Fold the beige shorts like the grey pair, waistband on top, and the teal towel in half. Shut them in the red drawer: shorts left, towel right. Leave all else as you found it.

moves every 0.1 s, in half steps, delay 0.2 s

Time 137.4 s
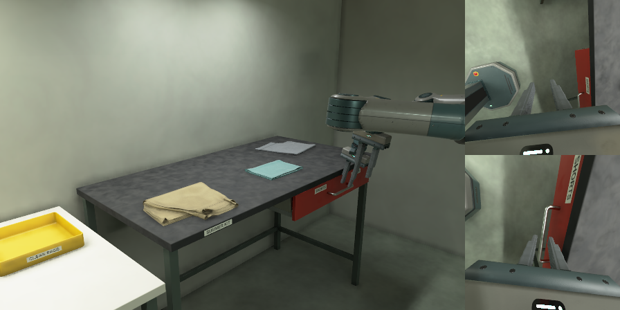C515 R635658678482597518433475569029e726560680 L622613588489598513435483574041e580540511

R491548507
R494530504
hold
hold
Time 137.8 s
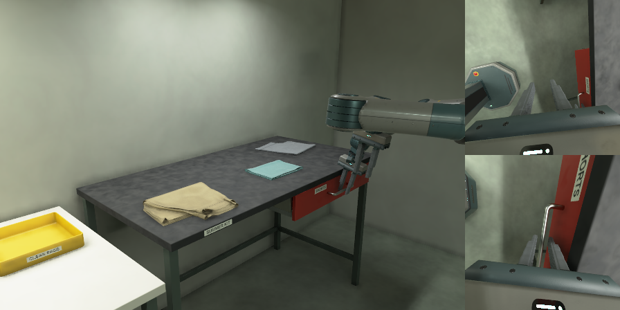C515 R634668680482597518432475569029e723567677 L622613588489598513435483574041e580540511

hold
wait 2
R502498501500500500487
hold
hold
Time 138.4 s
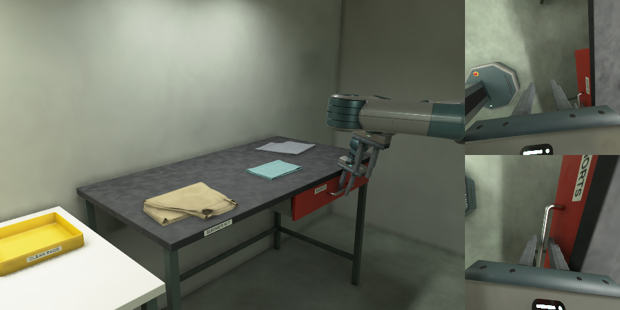C515 R633669681482597518433474569029e723569677 L622613588489598513435483574041e580540511

hold
R503498499500500500484
hold
hold
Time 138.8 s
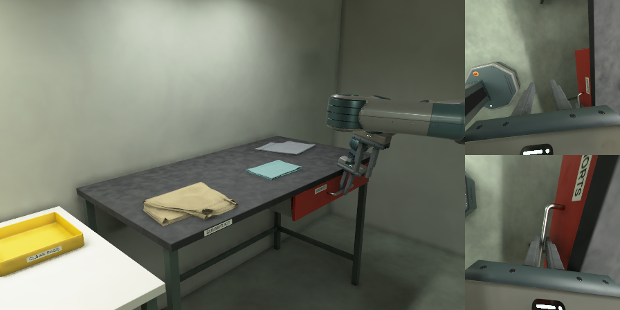C515 R633669680483597518432475569012e723569677 L622613588489598513435483574041e580540511

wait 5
R506496494
R515496486
R522496480
R526496475
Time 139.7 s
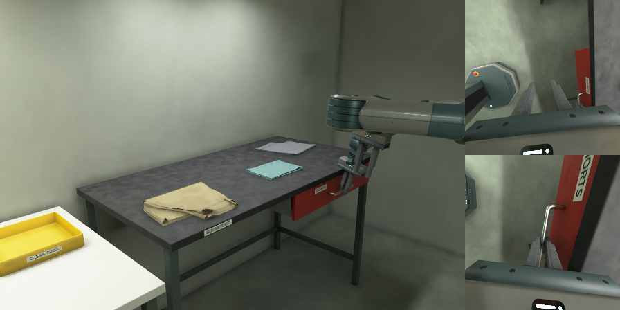C515 R633669680482597518432475569012e723569677 L622613588489598513435483574041e580540511

R520496480
hold
hold
hold
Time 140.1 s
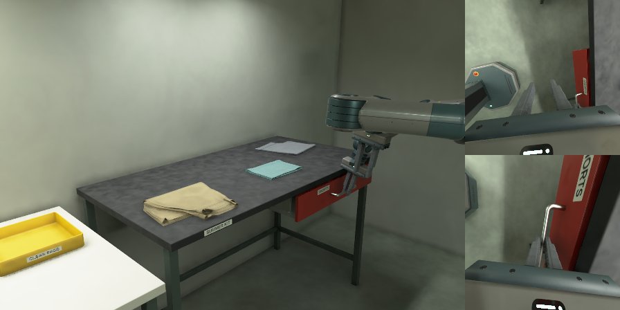C515 R636669677482597519432474569012e725568678 L622613588489598513435483574041e580540511

R514496486
R523496476
R536496464e514492509
R543496458
R549496452
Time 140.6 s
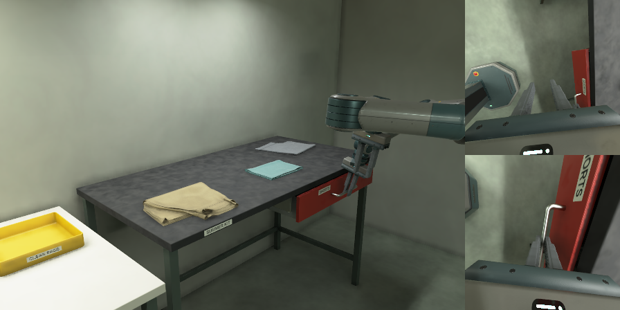C515 R637669676482597519432474569012e726568678 L621613588489598513435483574041e580540511

R553496447
R559496442
R560496439
R563496436
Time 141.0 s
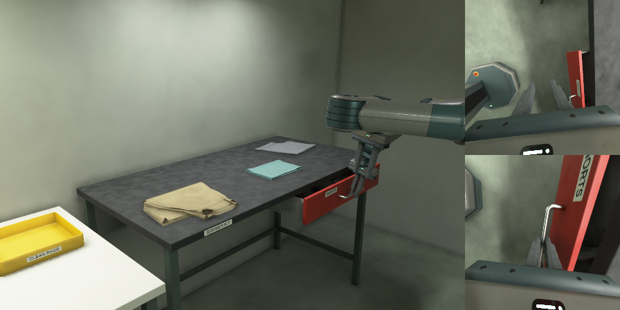C515 R644669669482596519432474569012e730567681 L622613588489598513435483574041e580540511

R563496436
R563498436
R563498437e518508504
R560498439e516508504
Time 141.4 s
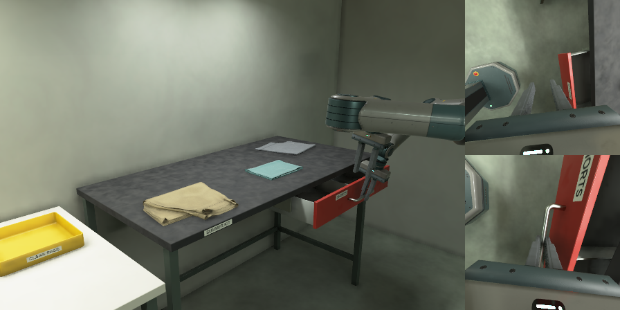C515 R654669660482596519432474569012e735567682 L622613588489598513435483574041e580540511

R557498442e514508503
R553498447e514510503
R549498452498500499500e512510502
R543498458e510510501
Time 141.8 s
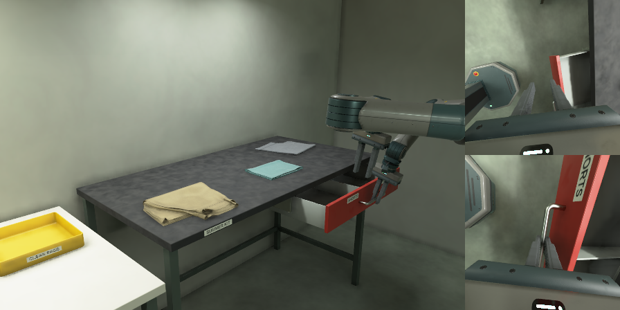C515 R663669650482596519432474569012e738569683 L622613588489598513435483574041e580540511

R536498464e508510501
R524498475e508506503
Re502502501
hold
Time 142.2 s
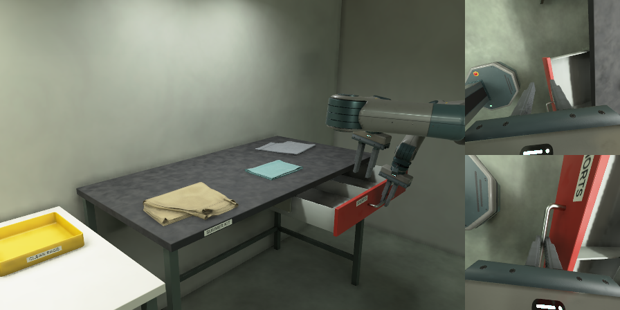C515 R670669643482596519432474568012e739570683 L622613588489598513435483574041e580540511

R503498497
hold
hold
R513498488
R520498480
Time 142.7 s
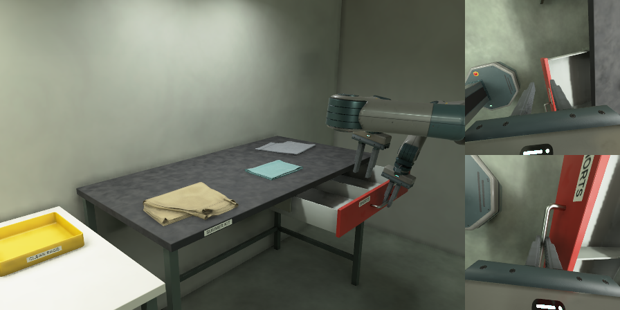C515 R672669642482597519432474568012e739570683 L622613588489598513435483574041e580540511

R520498480
R514498486
hold
hold
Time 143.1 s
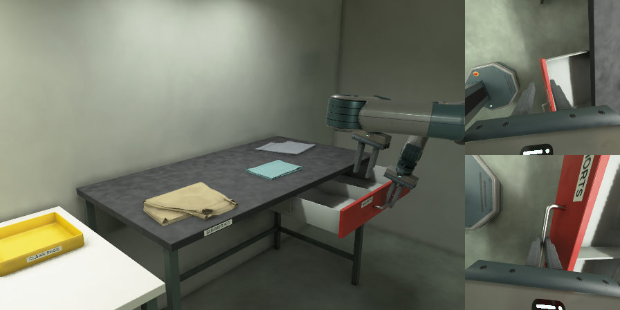C515 R674669639482596519432474568012e740571683 L622613588489598513435483574041e580540511

hold
R513498488
R520498480
R521498478
hold
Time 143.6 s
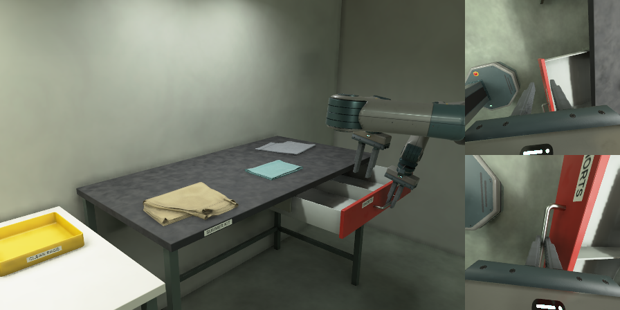C515 R675669639482596519432474568012e740572683 L622613588489598513435483574041e580540511

hold
hold
hold
R513498488
R520498480
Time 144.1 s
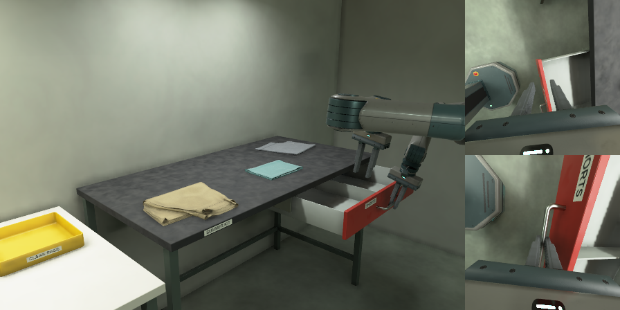C515 R677669637482597519432474568012e740573683 L622613588489598513435483574041e580540511

R521498478
hold
hold
hold
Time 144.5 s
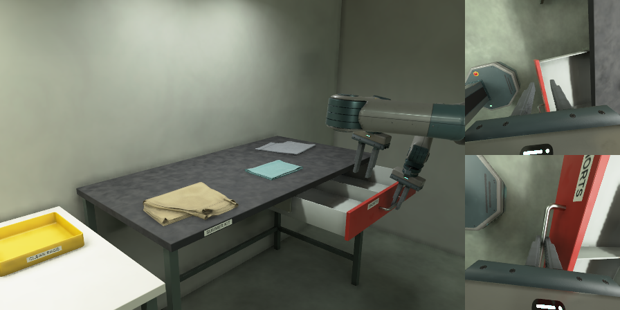C515 R678669635482596519432474568012e741574683 L622613588489598513435483574041e580540511

hold
R513498488
R520498480
R521498478
hold
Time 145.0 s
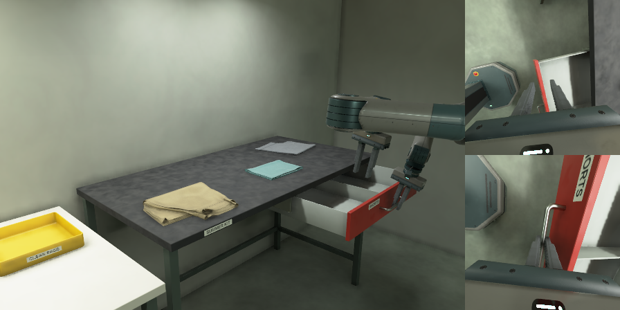C515 R679669634482596519432474568012e741574683 L622613588489598513435483574041e580540511

hold
hold
hold
R513498488e500500500
R520498480e498502499
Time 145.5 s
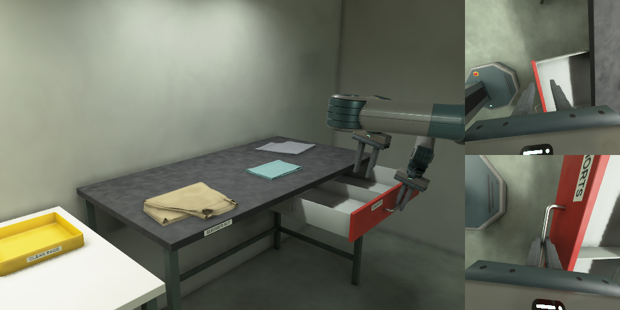C515 R681669632482596519432474568012e741575683 L622613588489598513435483574041e580540511

R521498478
hold
hold
hold
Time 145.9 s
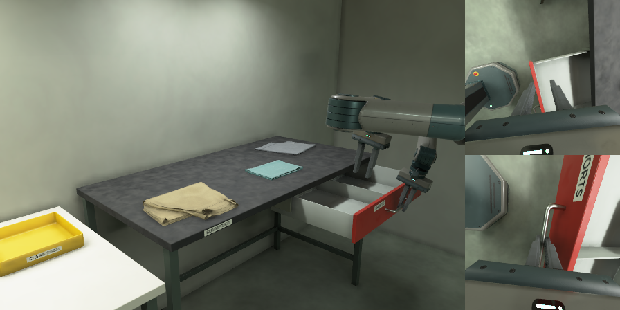C515 R684669629482596519432474568012e741576683 L622613588489598513435483574041e580540511

hold
R511498487
R520498480
R520498480
R514498486
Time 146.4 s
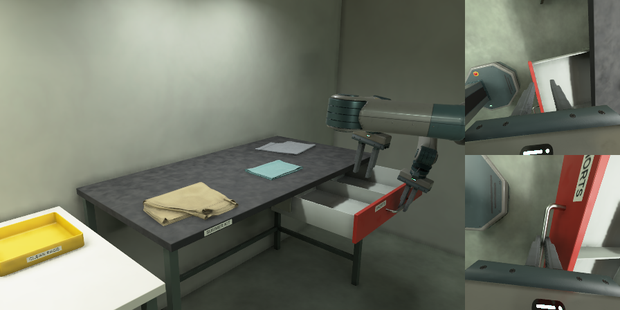C515 R684669629482597519432474568012e740576682 L622613588489598513435483574041e580540511

hold
hold
hold
R513498488
R520498480
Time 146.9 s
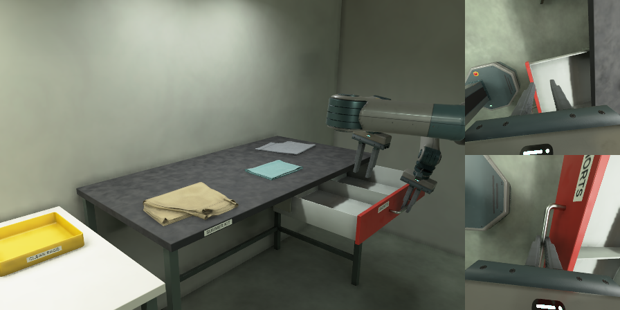C515 R686669627482597519432474568012e740577682 L622613588489598513435483574041e580540511

R521498478
hold
hold
hold
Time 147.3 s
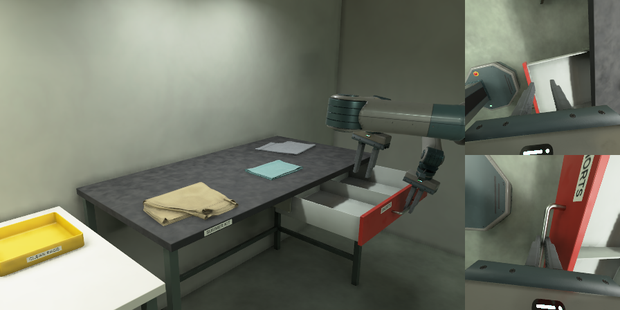C515 R689669624482596519432474568012e740579682 L622613588489598513435483574041e580540511

hold
R511498487
R520498480
R520498480
R514498486
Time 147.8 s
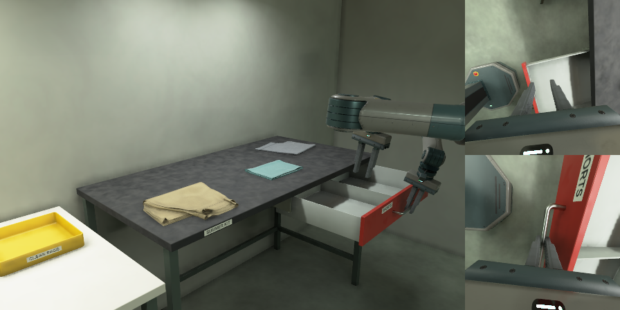C515 R689669624482597519432474568012e740579682 L622613588489598513435483574041e580540511

hold
hold
hold
R501498496498500499516
R501498498
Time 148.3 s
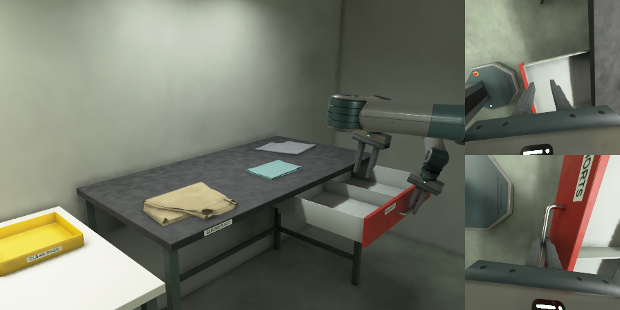C515 R691669622482597519432474568012e740581681 L622613588489598513435483574041e580540511

hold
hold
hold
hold
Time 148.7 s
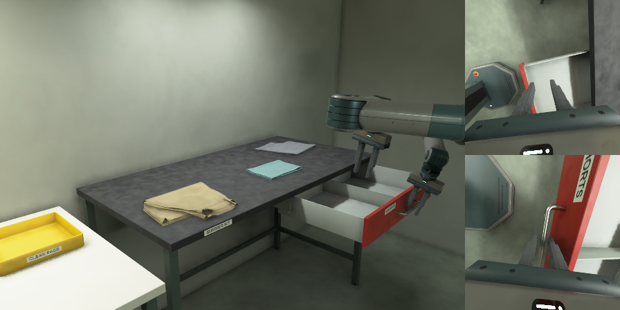C515 R691669621482597518432475569028e740580681 L622613588489598513435483574041e580540511

hold
R505478498498502499500e496478505 L504498501
R506456494495500496500 L507496505499498497503
R509434493494500494500 L510496508497498497500
R507420492491500490506 L511496510495498496500
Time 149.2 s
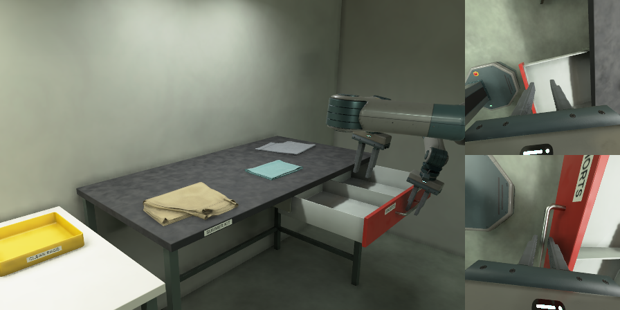C515 R691668622483597518432475569028e740580681 L622613588489598513435483574041e580540511

R505406493489500490500 L512496513493498495500
R498394493487500489507 L512496513493498495505
R492388493488500487500e493400513 L514496515494496494500
R487384493488500487505 L514496515494496494503
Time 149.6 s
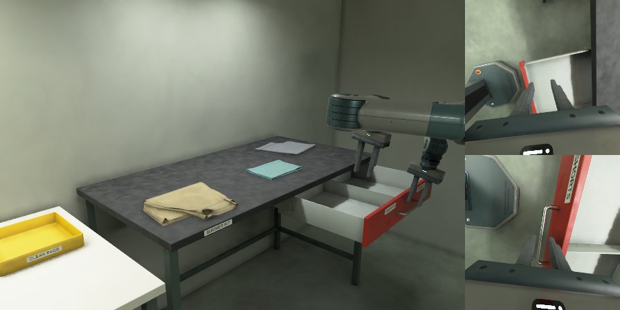C515 R692656621487598514431481570034e740570684 L623613590491599511434486574044e580540514

R479386499490500488500 L514496515494496494500
R471390509491500490505 L514496514494496494500
R461398520492500493500 L514496514494496494500
R453406530494500494504 L514496514494496494505
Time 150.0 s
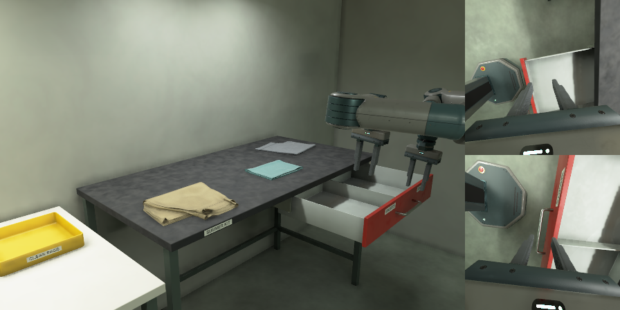C515 R691640620493599507430490571046e739554685 L625612592494600507433491573052e581539519

R447416536494500494500e501438496 L512496513493498495500
R445424542496500494503 L512496513495498496500
R445436540495500496500 L511496510495498496500
R453448536 L509496510497498497500
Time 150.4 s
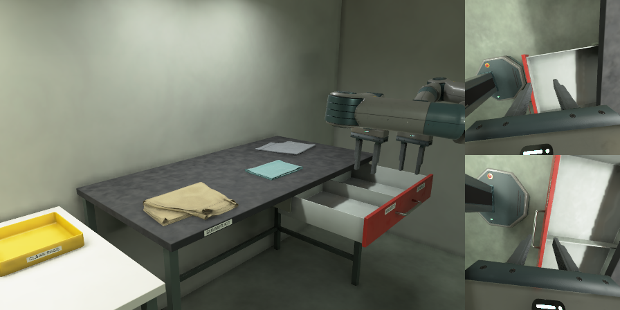C515 R684623623497600503430496571055e740542685 L627612595497600503431496572057e582539523

R468466525498500499500
hold
hold
hold
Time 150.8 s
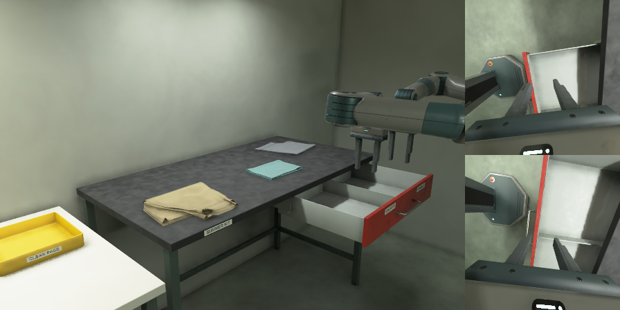C515 R674613631500600500430500571058e739536685 L628612597500600500430500571057e583539526

hold
B501501500
B503505500
B505510500
B508516500
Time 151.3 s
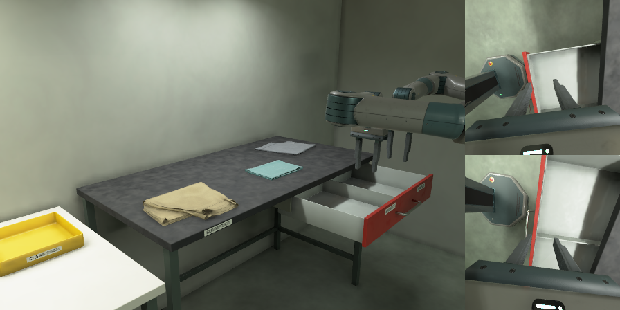C515 R674612631500600500430500571058e739536684 L628612597500600500430500571057e582539526

B512521500
B515527500
B517531500
B519536500
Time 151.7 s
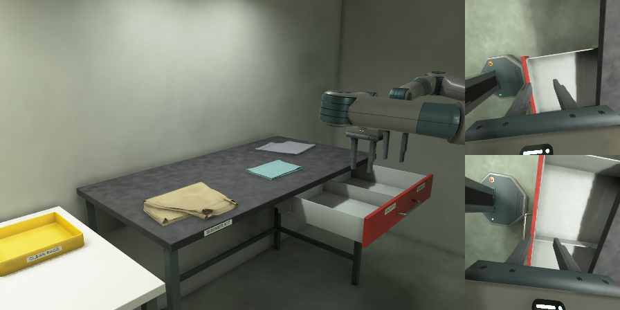C515 R667612629500600500430500571058e733536683 L622612595499600500430500571057e576539524

B522540500
B525545500
B527549500
B528552500
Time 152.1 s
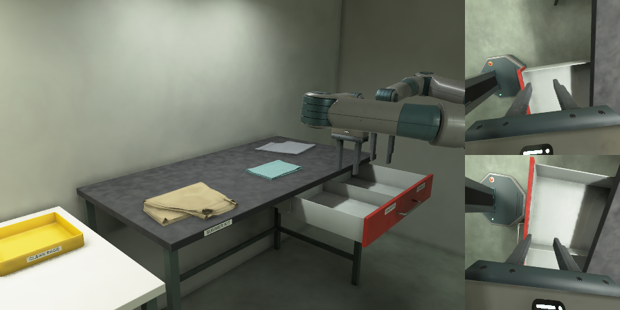C515 R651612625500600500430500571058e716536678 L606612591500600500430500571057e560539519

B530555501
B532559501
B533561500
B534563500
